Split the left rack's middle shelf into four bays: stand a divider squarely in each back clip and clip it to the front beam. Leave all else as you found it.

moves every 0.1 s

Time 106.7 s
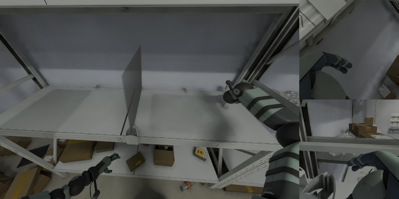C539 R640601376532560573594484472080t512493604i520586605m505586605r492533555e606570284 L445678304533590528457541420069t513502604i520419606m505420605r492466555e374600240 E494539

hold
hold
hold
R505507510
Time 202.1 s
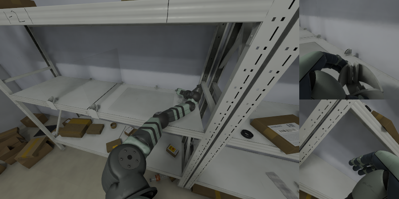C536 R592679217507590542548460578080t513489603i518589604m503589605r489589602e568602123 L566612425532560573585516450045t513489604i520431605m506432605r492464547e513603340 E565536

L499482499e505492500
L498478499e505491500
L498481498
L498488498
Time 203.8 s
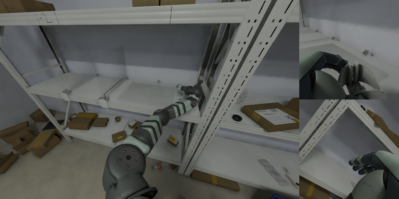C536 R592679216507590542548460578080t513489603i518589604m503589605r489590602e568602123 L566604425532560574585517450045t513489604i520431605m506432605r492464547e513599341 E565536

B460450500
B463453500
B467458500
B471464500
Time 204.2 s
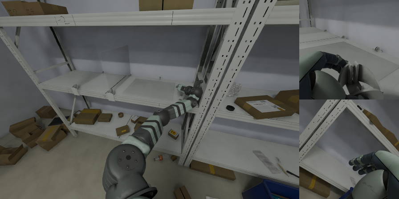C536 R592679217507590543548459578080t513489603i518589604m503589605r489590602e568602125 L566604426532559574585517450045t513489604i520431605m506432605r492464547e514599342 E565536

B477471500
B484479500
B491489500
hold
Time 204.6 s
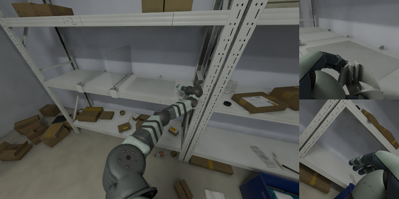C536 R592679218507590543548459578080t513489603i518589604m503589605r489590602e569602125 L566603426532559574585517450045t513489604i520431605m506432605r492464547e514599343 E565536

hold
hold
hold
hold
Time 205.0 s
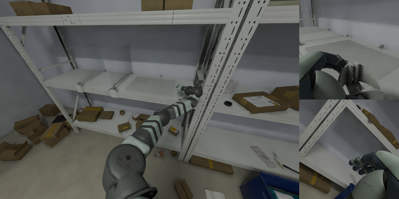C536 R592679216507590542548460578080t513489603i518589604m503589605r489590602e568602122 L566605425532560574585517450045t513489604i520431605m506432605r492464547e513599340 E565536

hold
hold
hold
hold
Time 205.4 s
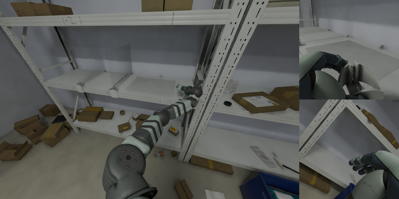C536 R592679217507590542548460578080t513489603i518589604m503589605r489590602e568602123 L566604425532559574585517450045t513489604i520431605m506432605r492464547e513599341 E565536

hold
R499497504500500502500t500503501i500497501m500497500r500496500 L505498485501504501500
R500494510500500504500t500505501i500495501m500495500r500494500 L511498471503509503500
R501492514500501506500t500504501m500495500 L515500461504513504500
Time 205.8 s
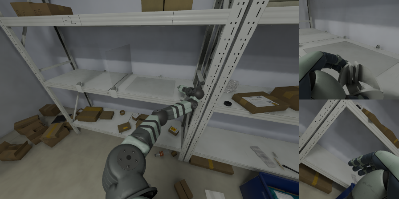C536 R592678219504590542549461578080t513492604i518586605m503587605r489586602e569602124 L569604419535559573581520445045t513489604i520431605m506432605r492464547e510600343 E565536

R502491516500501507500t500505500i500494500m500495500r500495500 L518501456504514505500
R502490518500501507500t500506500i500495500m500495500r500494500 L517503454504515506500
R502488518499501507500i500495500m500495500r500494500 L516505455504516506500t504464489i499517498m498521494r500499500
R502487517498501507500t500506500i500495500m500495500r500494500 L513507457504517505500
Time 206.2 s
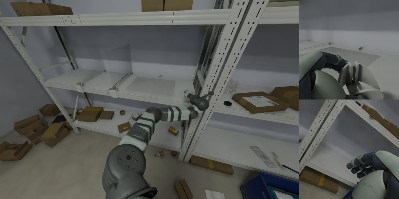C536 R593674226495591542555467577068t513499604i518580605m504580605r489580602e573601127 L577606400546558567565530430045t513489604i520431605m505432605r492464547e502599346 E565536

R503486516498501507500t500506500i500495500m500495500r500494500 L510508459504517505500
R504485515497502506500t500506500i500495500m500495500r500494500 L507509461504516505500
R505484515496503505500t500506500i500495500m500495500r500495500 L505511463504516506500m501517495
R505483514496503504500t500505500i500495500m500495500r500495500 L503512465504517506500
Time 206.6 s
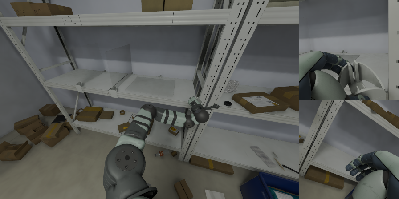C536 R595668233488592538559476577056t513505604i518573605m504574605r490573602e577600131 L581610383557558558543539418043t514489605i521431605m503434605r491464547e495596348 E565536

R506482511496504503500t500505500i500495500m500495500r500495500 L502514466505517505500
R508481509495505502500t500505500i500495500m500495500r500495500 L500515467505517505500
R509482507495505501500t500505500i500495500m500495500r500495500 L498516469504516505500
R510482506495505499500t500504500i500495500m500495500r500495500 L496517470504516506500
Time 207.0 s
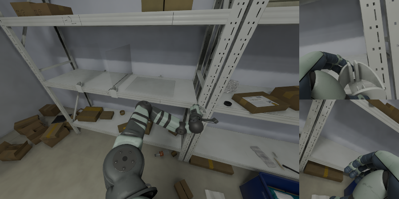C536 R598660237487594533565483574044t513511604i518567605m504568605r490567602e582596136 L581617369566560546518547413043t514489605i521431605m504434605r491464547e490591350 E565536

R511482503496506498500t500504500i500495500m500495500r500495500 L495519470504517506500
R510482501496506498500t500504500i500495500m500495500r500495500e505494507 L493521471504517505500e504481501
R510482500496506497500t500504500i500495500m500495500r500495500 L491522473504517505500e510481499
R511483500497505497500t500504500i500495500m500495500r500495500 L489522475505516506500e513489498
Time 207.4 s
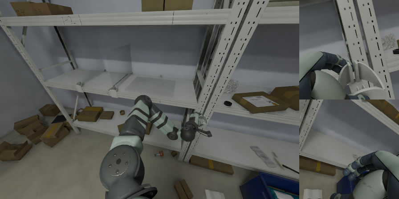C536 R603653238493596527571486569033t513516604i518561605m504562605r490560602e585593139 L579625357571563532492552415043t514489605i521431605m504434605r491464547e491582350 E565536

R511482500497505497500t500504500i500495500m500495500r500495500 L488523476505516506500e510497499
R511483498497506496500t500504500i500495500m500495500r500496500 L488524476504516506500t502464488i498518497
R510483498498506495500t500504500i500495500m500495500r500496500 L487524477504516506500e492509502
R510483497498506495500t500504500i500495500m500495500r500496500 L486524478504516506500e484512502
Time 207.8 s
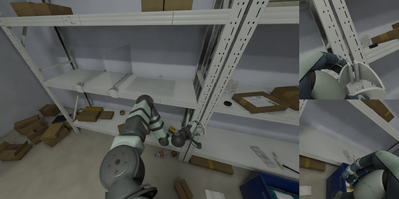C536 R608646238500597524576484563023t513520604i518555605m504556605r490555602e587589141 L574636347571568519468556424043t514488604i521431605m504434605r491464547e491583350 E565536

R510482497498506495500t500504500i500495500m500495500r500496500 L487523478504516505500e485511502
R510482497499505495500t500505500i500495500m500495500r500495500 L487524478505517505500e491507501
R510483496500505495500i500495500m500495500r500495500 L487525478505517506500e493505501
R509482496500505495500t500505500i500494500m500495500r500495500 L487523478504517506500e495503501
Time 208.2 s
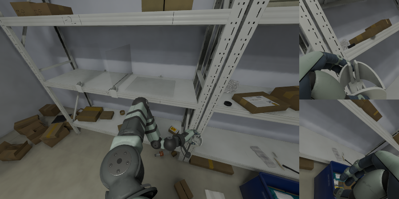C536 R613638236509597522580479557012t513525604i518549606m504550605r490549602e588585143 L569646337569572507446557438043t514488604i521431605m504434605r491464547e486586351 E565536

R509483496499505494500t500505500i500494500m500495500r500495500 L487524478504516506500
R509482496499505494500t500505500i500494500m500495500r500495500 L487523479504516505500
R509482496500505494500t500505500m500495500r500496500 L488524479504517505500
R509481495501505494500t500505500r500497500 L488524478504517506500
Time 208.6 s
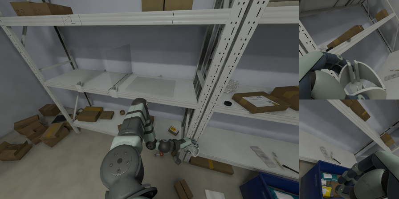C536 R618630235519596521582473551000t513531605i518543606m504544606r490544602e589581145 L564657328563578495428555458043t514489604i521431605m504434605r491464547e486587351 E565536

R508481495501505494500t500505500 L489523478504516506500t501464488
R508481495500505494500t500505500 L490522477505516505500
R508481495500505494500t500509497i499494498m500497499 L490522477505517505500
R507481495501504494500t502519491i499488495m500494497 L491522476504517506500
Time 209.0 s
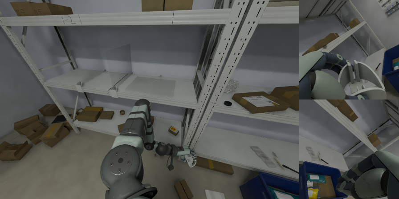C536 R622622233529594519582465545000t513535605i518543606m504542605r490542602e590577146 L559667318554583486416551481043t513488604i521431605m504434605r491464547e490589350 E565536

R506481495502504494500t501510496i499493497m500497498 L492521475504516506500
R506480494501504494500t501502499i499497499m500500499 L494520473504516506500
R506480495501504494500i498498499m500501500 L495519474504516505500
R506483496501504495500t500502499m500499500 L496515477504514504500
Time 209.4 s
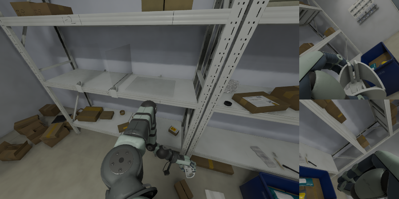C536 R626614231538590519581457539000t512535604i518543606m503541605r490542602e590573147 L556677307542588479410544505043t513488604i521431605m504434605r491464547e498591349 E565536

R504488497501503496500i500497499m500499500 L497511482503510504500
R501493498 L498506490502505503500
L499501496501502501500
L499499499
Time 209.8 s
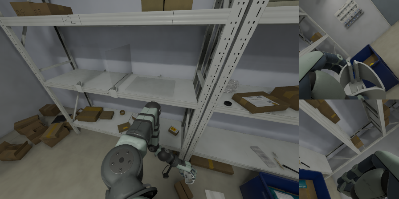C536 R627611230542589519581454537000t512534604i518541605m503541605r490542602e590572147 L555680302536590478410540515043t513488604i521431605m504434605r491464547e502591347 E565536

R499499499
hold
hold
hold
B502503504
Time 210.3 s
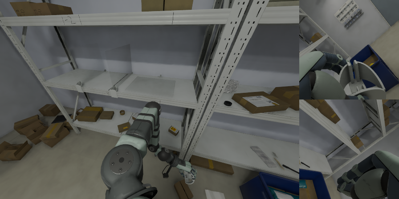C536 R627611230542589519581454537000t512534604i518541605m503541605r490542602e590572147 L555680302536590478410540515043t513488604i521431605m504434605r491464547e502591347 E565536

Rt501503499i500499500 B506508511
B511514519
Li496518497m501518494 B515520527
B518526534
